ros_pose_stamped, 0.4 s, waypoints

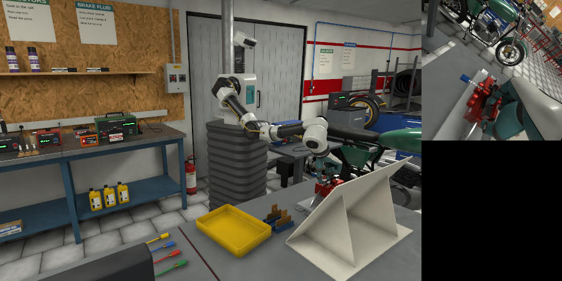R 594 -219 120, 0 1 -100, 28 96 0, 20, tips 15 22 124, 15 71 125, 7 44 74, -10 41 66, -21 40 59. Base. Camera 892 -1188 533, -68 69 -25, 72 69 -3
pose: {position: {x: 0.5939, y: -0.2185, z: 0.1204}, orientation: {x: -0.140, y: -0.990, z: -0.002, w: 0.000}}
gripper: {position: 0.0199}
thumb: {thumb_x: 0.0148, thumb_y: 0.0224, thumb_z: 0.1241}
index: {index_x: 0.0153, index_y: 0.0710, index_z: 0.1252}
middle: {middle_x: 0.0066, middle_y: 0.0437, middle_z: 0.0735}
ring: {ring_x: -0.0099, ring_y: 0.0407, ring_z: 0.0660}
little: {little_x: -0.0214, little_y: 0.0399, little_z: 0.0586}
base: {forward: 0.0000, left: 0.0000, turn_left: 0.000}

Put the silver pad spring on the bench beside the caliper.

pose: {position: {x: 0.5942, y: -0.2177, z: 0.1177}, orientation: {x: -0.140, y: -0.990, z: -0.002, w: -0.002}}
gripper: {position: 0.0197}
thumb: {thumb_x: 0.0146, thumb_y: 0.0221, thumb_z: 0.1242}
index: {index_x: 0.0147, index_y: 0.0712, index_z: 0.1247}
middle: {middle_x: 0.0066, middle_y: 0.0437, middle_z: 0.0737}
ring: {ring_x: -0.0099, ring_y: 0.0399, ring_z: 0.0661}
little: {little_x: -0.0214, little_y: 0.0389, little_z: 0.0596}
base: {forward: 0.0002, left: 0.0004, turn_left: 0.001}
